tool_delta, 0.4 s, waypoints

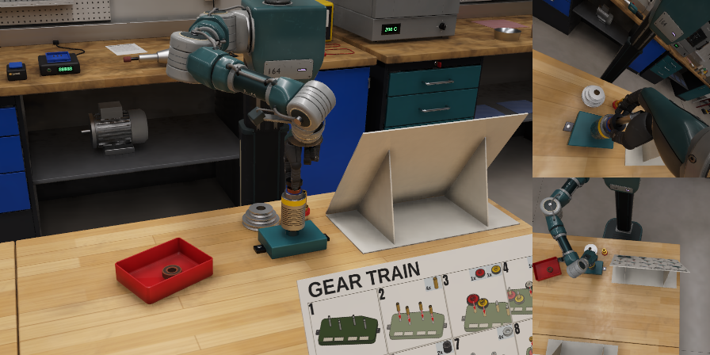R 67 563 1243, 0 100 -1, -6 1 100, 29, tips 16 23 124, 24 67 125, 6 67 125, -10 42 56, -22 42 51. Base. Camera 1583, 1 41 91, 100 -1 0

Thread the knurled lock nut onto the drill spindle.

R500500503500500501485t500517496i499492498m501493498r500501500l501499500 B500500500
